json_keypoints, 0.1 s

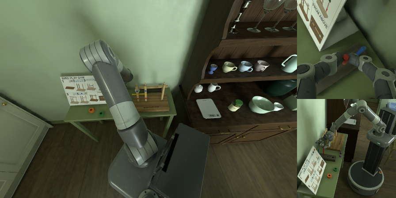R 587 -392 964, 62 -3 -78, -3 -100 2, 5, tips 0 -17 175, 30 98 175, 0 11 177, -30 97 175. Base. Head -62 52. Camera -25 89 1693, 29 -54 -79, -88 -47 0
{"arm": {"points": [512.1, -388.2, 1058.3, 586.9, -379.2, 964.0, 586.3, -404.0, 964.4], "thumb": [0.0, -16.7, 174.6], "index": [30.3, 98.5, 175.1], "middle": [0.0, 11.4, 176.8], "ring": [-30.3, 97.3, 175.1]}, "base": [0.0, 0.0, 0.000], "head": [-1.082, 0.909]}

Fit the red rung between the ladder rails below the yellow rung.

{"arm": {"points": [520.1, -369.8, 1079.5, 584.3, -370.8, 977.6, 583.9, -390.7, 979.5], "thumb": [0.0, 5.4, 163.8], "index": [30.3, 97.9, 175.4], "middle": [0.0, -22.4, 156.8], "ring": [-30.3, 94.9, 175.9]}, "head": [-1.081, 0.909]}
